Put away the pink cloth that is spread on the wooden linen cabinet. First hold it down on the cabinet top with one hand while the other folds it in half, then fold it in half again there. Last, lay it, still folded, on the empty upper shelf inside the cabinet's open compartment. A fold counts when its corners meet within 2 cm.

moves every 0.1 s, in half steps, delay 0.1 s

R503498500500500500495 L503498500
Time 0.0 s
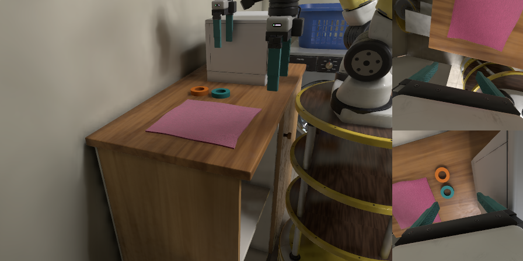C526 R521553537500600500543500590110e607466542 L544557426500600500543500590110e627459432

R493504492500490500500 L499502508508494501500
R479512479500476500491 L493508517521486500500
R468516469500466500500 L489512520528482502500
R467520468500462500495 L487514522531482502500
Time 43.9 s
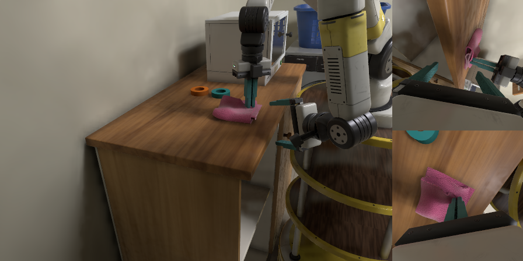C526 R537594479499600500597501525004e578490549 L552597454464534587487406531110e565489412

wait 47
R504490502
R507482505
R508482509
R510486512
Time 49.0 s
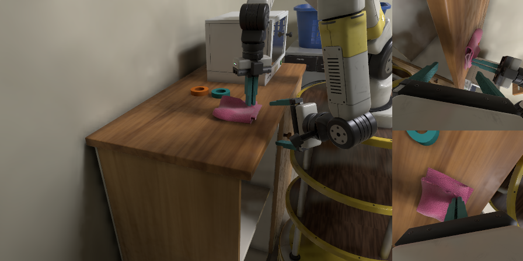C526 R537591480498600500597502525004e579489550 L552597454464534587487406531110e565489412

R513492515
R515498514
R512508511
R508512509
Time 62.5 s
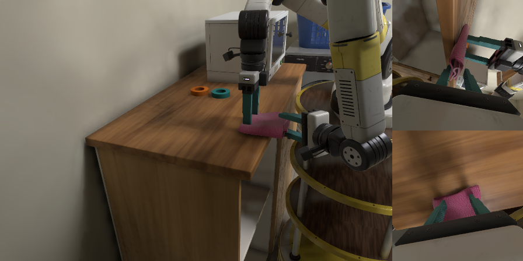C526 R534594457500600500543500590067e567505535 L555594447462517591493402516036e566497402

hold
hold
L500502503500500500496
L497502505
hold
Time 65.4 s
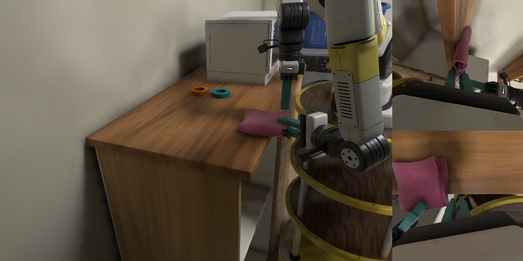C526 R563592470500600500522500598012e576493551 L554595447462517591493402516012e566498402

hold
R504498502
hold
R503500500 L503498500500500500515
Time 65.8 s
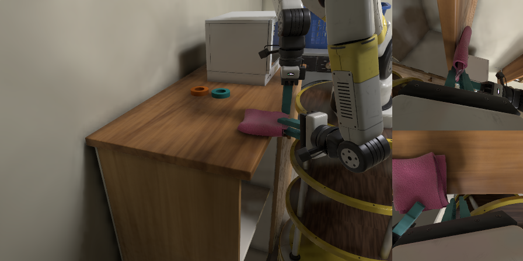C526 R564596469500600500522500597012e575494550 L554595447462517591493402516012e566498402

R502506499 L503496500
R500510497 L501492502
R502508499
hold
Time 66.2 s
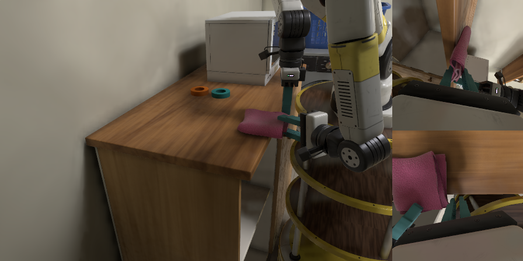C526 R564597469500600500522500598012e574495549 L554594447462517591493402516027e566498403

R502500496
R502498490
R502498490
R502498490
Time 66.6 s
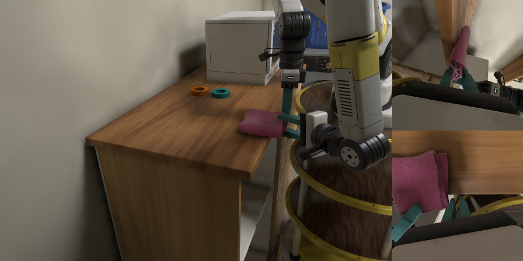C526 R563598468500600500522500598012e574495548 L554594447462517591493402516027e566497403

R501498489
R501498489
hold
hold
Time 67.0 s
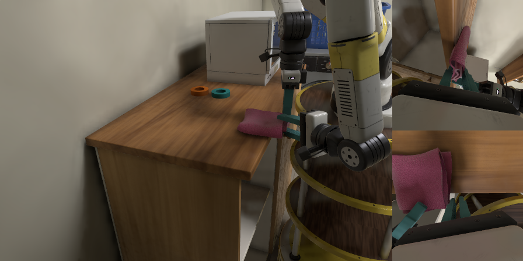C526 R563598465500600500522500598012e573496546 L554594447462517591493402516027e566497403

hold
L501502502500500500496
L498504504
hold
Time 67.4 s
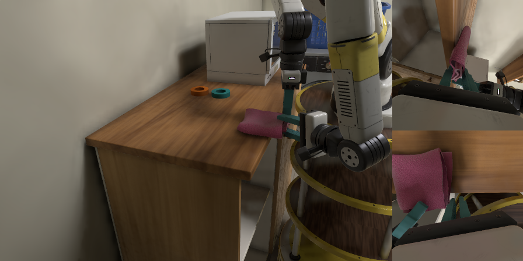C526 R563598465500600500522500597012e573496546 L554595447462517591493402516027e566498403

R503496503 L501500502
R506486516 L503498500500500500496
R504468529e515488532
R495442531e521482537 L504498502500500500496
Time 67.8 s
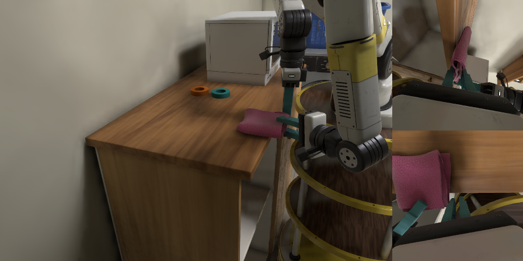C526 R563596467500600500522500598012e574495547 L553595447462517591493402516019e565498403

R482422528500504500506e527474535
R467414526500512500500e528474526 L503500500498500501496
R451418526502518499519e521480519
R435430529502520499500e512490511 L501498502500500500496
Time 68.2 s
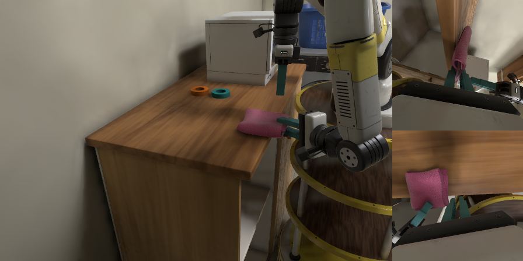C526 R558579473500600500528500596012e580489555 L553595447462518591493402516014e565498403

R428442530500520500528e502500509
R433460529500518500500
R444476524500514500500
R468488515 L503498500500500500497
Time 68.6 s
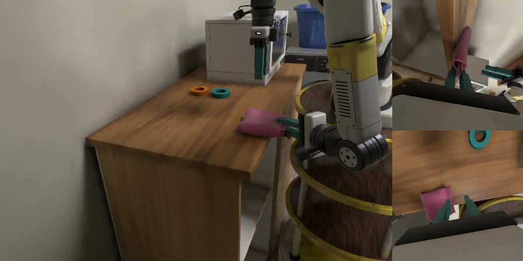C526 R543568479501600500541500591040e582488557 L553595447462518591493402516012e565498403

R491496508501502502500
L503498500500500500497
hold
hold
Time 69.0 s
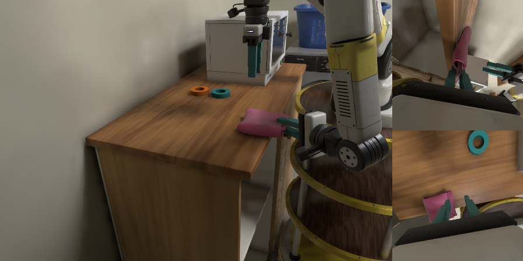C526 R540567481500600500543500590040e582488557 L553595447462518591493402516012e565498403

L503486500493504498500
L506470500485506497500
L513458497478510495500
L523456490474514494500
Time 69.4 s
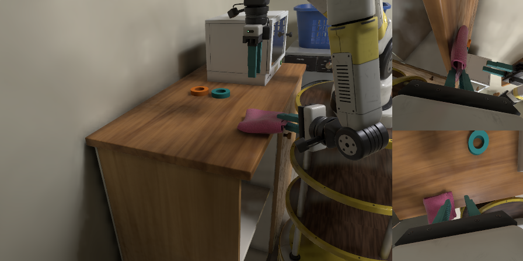C526 R540567481500600500543500590040e582488557 L554591447465525590492403524012e568491407

L537464484471514494500
L546478479468514493500
L550496478469516492500
L550514478469516492500
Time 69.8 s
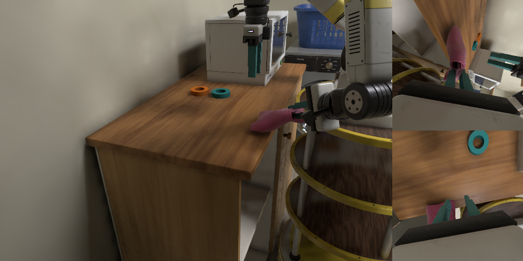C526 R540567481500600500543500590040e582488557 L562584443476547585491412546012e579474420

L541532483469516492500
L532544488469516492500
L519552492468514493500
L509558495471514494500
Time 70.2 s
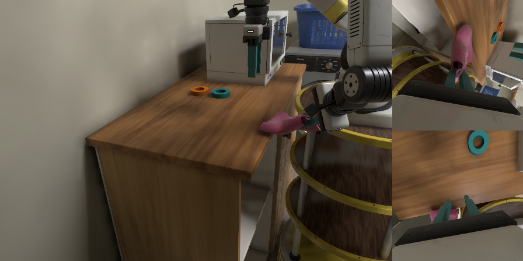C526 R540567481500600500543500590040e582488557 L569591440488564576492423563012e584469426

L503572500480510496500
L497588503
L494596505
L491596508
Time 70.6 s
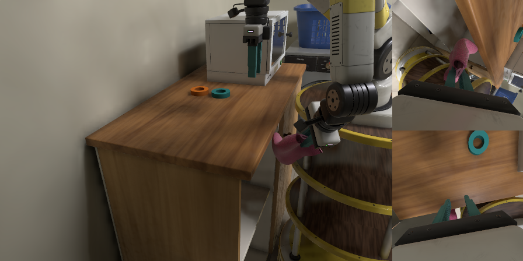C526 R540567481500600500543500590040e582488557 L569607440495574567494433574012e576474424

L491594511
L491594511e441584459
L489594509
L486594512
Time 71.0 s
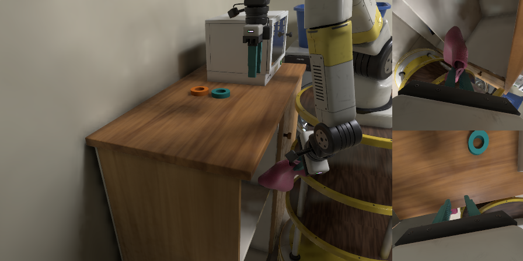C526 R540567481500600500543500590040e582488557 L566631442495574567494432573012e561493412

L486590515503498500500
L483584520508498501500
L477580525510498502500
L471576528510500502500
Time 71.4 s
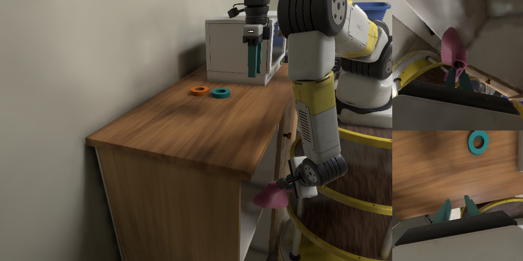C526 R540567481500600500543500590040e582488557 L562651446495570571494429570012e552514404

L465572530510500502500
L461566534511500504500e473586502
L462554533510498502500
L468540527507498502497
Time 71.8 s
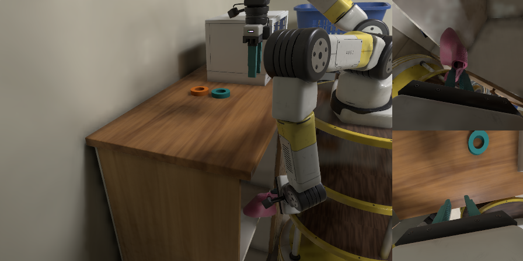C526 R540567481500600500543500590040e582488557 L554667453494564577495423563012e546534401

L482522516504500502500
L494506505
hold
hold
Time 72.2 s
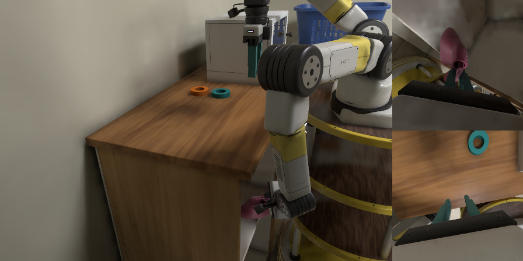C526 R540567481500600500543500590040e582488557 L551671456494562579495421561012e544542402

hold
hold
hold
hold
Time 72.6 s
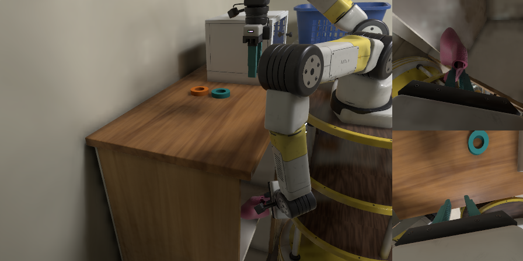C526 R540567481500600500543500590040e582488557 L551671455494562578495421561012e544542402

hold
hold
L501498502
hold
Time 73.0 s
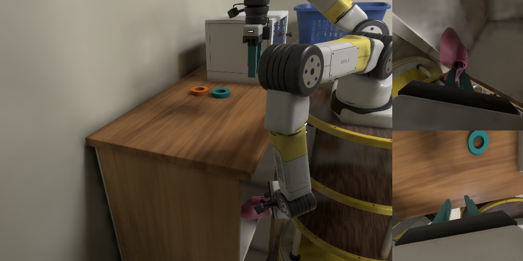C526 R540567481500600500543500590040e582488557 L551671455494562578495421562012e544542402

hold
hold
hold
L484492509508488503500
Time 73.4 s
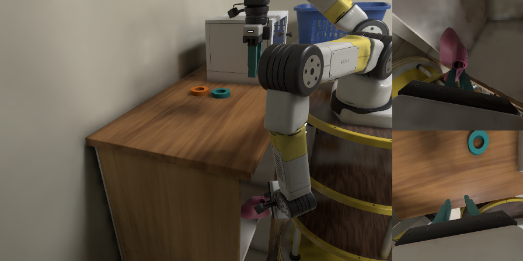C526 R540567481500600500543500590040e582488557 L550671456494562578495421562012e544542402

L463488516517476507500
L455488518521472509500
L455492518522472510500
L456494519520472511500
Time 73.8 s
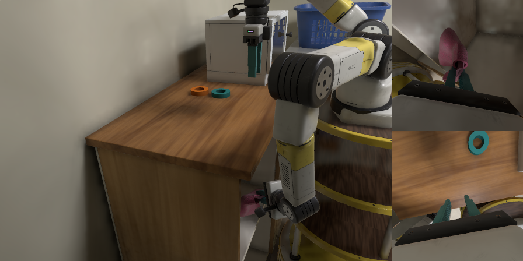C526 R540567481500600500543500590040e582488557 L544669458480553582490416553012e548546397

L456496519519470510500
L453496519521470509500
L453498519521472509500
L455500518521472509500
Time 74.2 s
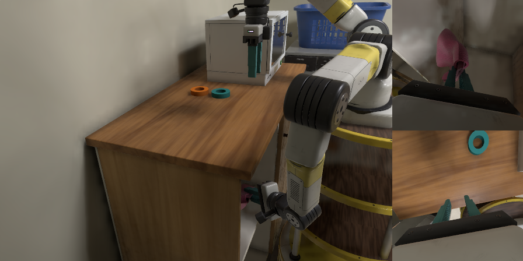C526 R540567481500600500543500590040e582488557 L532669463457537582486407535012e555556390

L455500518521470509500e525564489
L455500518519470510500
L452502520519472510500
L441504524514482507500
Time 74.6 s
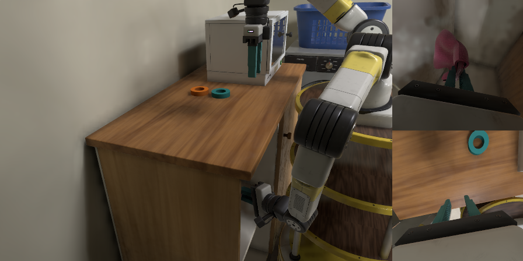C526 R540567481500600500543500590040e582488557 L522669467438522575487402518012e560569388

L433504529505492503500
L437504528
L452504520
L474502509
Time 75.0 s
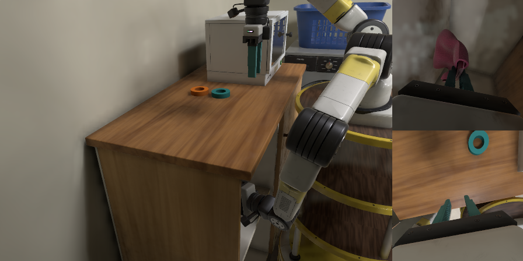C526 R540567481500600500543500590040e582488557 L508671472434517573488402513012e558576392

L493498504
hold
R503498500
hold
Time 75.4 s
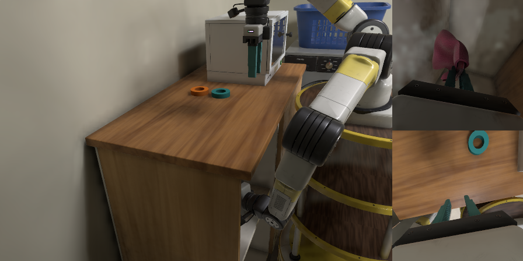C526 R540567481500600500543500590040e582488557 L505671473434518573488402513012e556577393

hold
hold
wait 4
L503514500
L506530500
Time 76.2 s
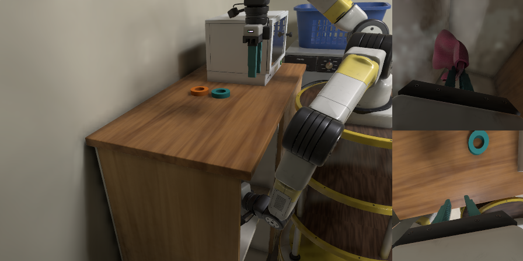C526 R540567481500600500543500590040e582488557 L505671473434518573488402513012e556577393

L513536500
L523534499
L534528497499498498500
L540520497496498495500
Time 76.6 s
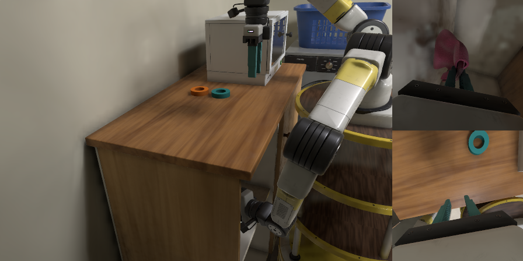C526 R540567481500600500543500590040e582488557 L509679473434518573488402513012e558584394

L541520499495500494500
L540524497492500494500
L539526496491500492500
L537528494491500489500
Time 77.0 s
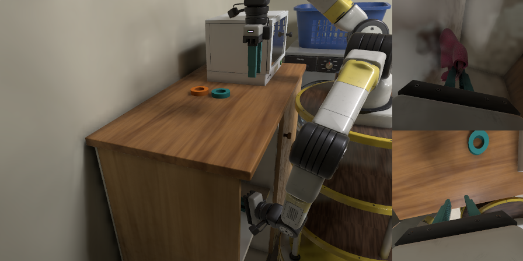C526 R540567481500600500543500590040e582488557 L517684472434524571483403518012e561585393

L534532494491500489500
L530534492489500491500
L528536492489502491500
L523538490489500491500
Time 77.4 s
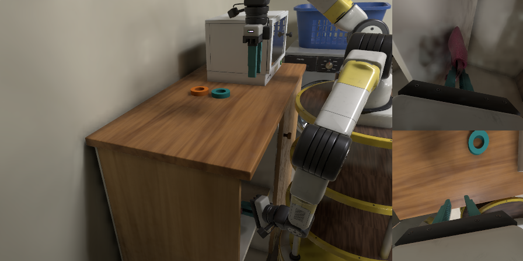C526 R540567481500600500543500590040e582488557 L524692470436534569477406525012e562586392

L519536492491500492500
L515532493493500492500
L507518496496500495500
L503506500496500498500
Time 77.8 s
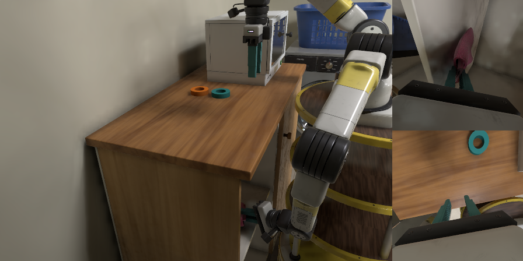C526 R540567481500600500543500590040e582488557 L528699469438541567472409530012e562589393

hold
L503500500499500498500
L500498500500500500514
L501490502
L500482503499500498528
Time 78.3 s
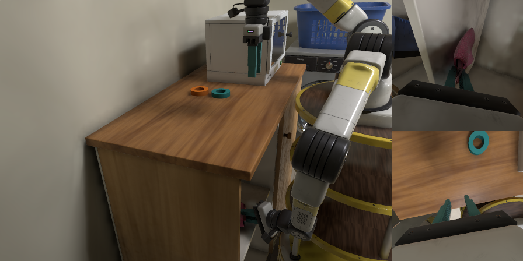C526 R540567481500600500543500590040e582488557 L528699469438542567472409531012e562589393

L498480504
L502492499499500498507
L502492499
L503496497
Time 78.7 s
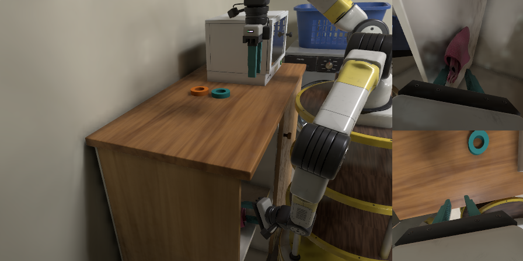C526 R540567481500600500543500590040e582488557 L527696469438542567471409531044e561586392

L512496490
L523496478
L535494464
L546490455
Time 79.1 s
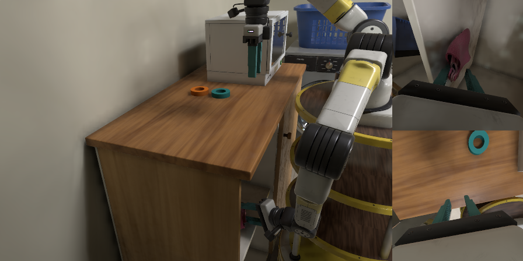C526 R540567480500600500543500590040e582488557 L530695466438542567471409531044e563585391

L552484450
L556478449499502498500
L555470450497508497500
L553464454496514498500
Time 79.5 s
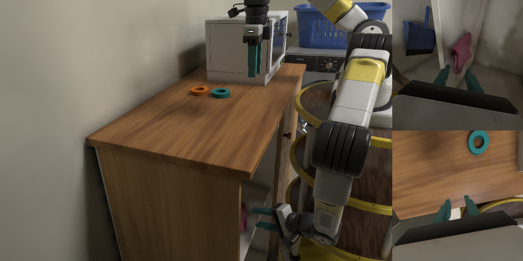C526 R540567481500600500543500590040e582488557 L542692455440543567471410532044e568580385

L551458458495520497500
L548452464493522495500
L541452470493520495500
L533458477496516495500
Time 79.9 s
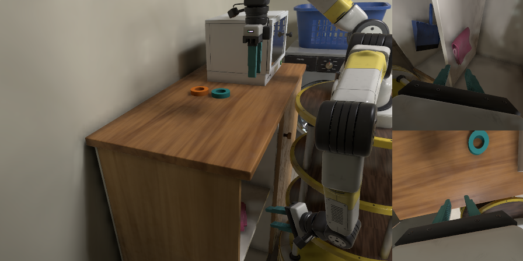C526 R540567481500600500543500590040e582488557 L552682446451548572473412540044e567567382

L519476489497510497500
L507492499
L503498500
hold
